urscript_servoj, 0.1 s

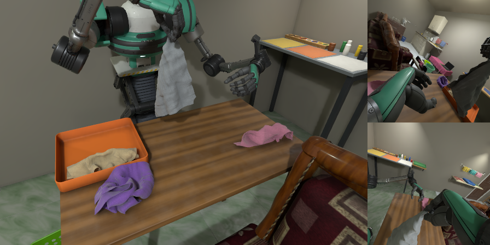R joints 86 25 -31 84 95 -95 -7, 520 -51 389, -17 30 -94, 39 89 21, 0, tips 13 40 125, 22 51 126, 3 51 126, -12 47 122, -27 49 109. L joints 29 26 6 96 93 -75 16, 540 172 195, -18 -93 -33, -97 22 -8, 36, tips 15 -22 124, 21 -72 125, 4 -72 125, -13 -73 122, -28 -75 109. Torso joints 200. Base. Camera 1140 -333 541, -73 38 -56, 46 89 1
servoj([1.4996, 0.4328, -0.5409, 1.4598, 1.6538, -1.6600, -0.1287]) # right
rq_move(255) # right
set_thumb([0.013, 0.040, 0.125]) # right
set_index([0.022, 0.051, 0.126]) # right
set_middle([0.003, 0.051, 0.126]) # right
set_ring([-0.012, 0.047, 0.122]) # right
set_little([-0.027, 0.049, 0.109]) # right
servoj([0.5004, 0.4560, 0.1022, 1.6772, 1.6235, -1.3105, 0.2841]) # left
rq_move(160) # left
set_thumb([0.015, -0.022, 0.124]) # left
set_index([0.021, -0.072, 0.125]) # left
set_middle([0.004, -0.072, 0.125]) # left
set_ring([-0.013, -0.073, 0.122]) # left
set_little([-0.028, -0.075, 0.109]) # left
set_torso([0.200])
set_base([0.000, 0.000, 0.0000])

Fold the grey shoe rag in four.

servoj([1.5281, 0.3805, -0.5472, 1.3765, 1.7039, -1.7217, -0.2556]) # right
set_thumb([0.016, 0.057, 0.120]) # right
set_index([0.020, 0.042, 0.122]) # right
set_middle([0.004, 0.046, 0.124]) # right
set_little([-0.027, 0.050, 0.109]) # right
servoj([0.4906, 0.4437, 0.0923, 1.6729, 1.6250, -1.3087, 0.2668]) # left
rq_move(161) # left
set_ring([-0.013, -0.072, 0.122]) # left
set_base([0.000, 0.000, -0.0001])
